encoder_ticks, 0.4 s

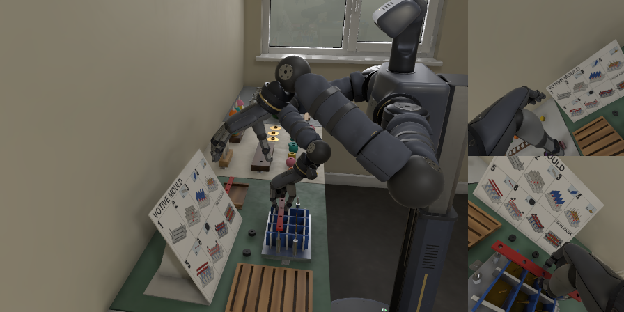R joints 75 -1 -106 112 37 -99 117, 370 98 115, 0 0 -100, 100 0 0, 5, tips 15 32 124, 16 60 125, 7 45 63, -10 42 56, -22 42 51. L joints 91 85 -58 116 86 -88 30, 450 400 426, 0 0 -100, -100 0 0, 96, tips 15 12 123, 21 -106 124, 4 -106 125, -13 -107 122, -28 -104 102. Torso joints 754. Base. Camera 319 1250 813, 16 -90 -41, -98 -17 -1
2897,2033,841,3318,2468,924,3377,5,15,32,124,16,60,125,7,45,63,-10,42,56,-22,42,51,3085,3018,1384,3368,3024,1052,2391,96,15,12,123,21,-106,124,4,-106,125,-13,-107,122,-28,-104,102,754,0,0,2048

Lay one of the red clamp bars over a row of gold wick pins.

2888,2031,831,3315,2453,917,3392,0,16,45,120,18,48,121,7,45,63,-10,42,57,-22,42,50,3085,3019,1384,3368,3024,1053,2390,96,15,12,123,21,-106,124,4,-106,125,-13,-107,122,-28,-104,102,754,0,0,2048
